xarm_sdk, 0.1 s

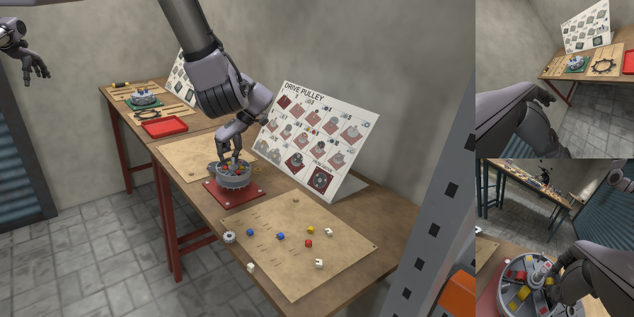R 311 -342 90, -9 -1 -100, -30 95 2, 2, tips 15 34 124, 21 57 125, 5 45 62, -12 43 55, -28 40 51. L 593 425 260, 0 0 -100, -100 0 0, 96, tips 15 12 123, 26 -105 124, 5 -106 125, -16 -106 122, -40 -102 103. Base. Camera -541 -424 594, 86 5 -50, 6 -100 0
right.set_servo_cartesian([310.6, -341.5, 89.7, 178.9, -4.9, -162.4])
right.set_gripper_position(18)
right.move_thumb(15.1, 33.9, 124.1)
right.move_index(21.3, 57.2, 125.3)
right.move_middle(5.0, 44.8, 62.5)
right.move_ring(-11.8, 43.1, 55.2)
right.move_little(-27.7, 39.9, 51.0)
left.set_servo_cartesian([592.5, 424.7, 260.1, -180.0, 0.0, -90.0])
left.set_gripper_position(850)
left.move_thumb(15.0, 12.0, 123.1)
left.move_index(25.9, -105.4, 124.4)
left.move_middle(5.0, -106.2, 125.3)
left.move_ring(-16.1, -106.3, 121.7)
left.move_little(-39.7, -102.0, 103.2)
base.move(0.0, 0.0, 0.0)

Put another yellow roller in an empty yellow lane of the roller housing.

right.set_servo_cartesian([310.9, -341.5, 88.5, 178.9, -4.9, -161.7])
right.set_gripper_position(0)
right.move_thumb(16.2, 35.4, 123.5)
right.move_index(21.3, 56.2, 124.8)
right.move_ring(-11.6, 42.3, 55.8)
right.move_little(-27.5, 39.9, 50.9)
left.set_servo_cartesian([592.5, 424.6, 260.0, -180.0, 0.0, -90.0])
base.move(0.1, 0.0, 0.0)
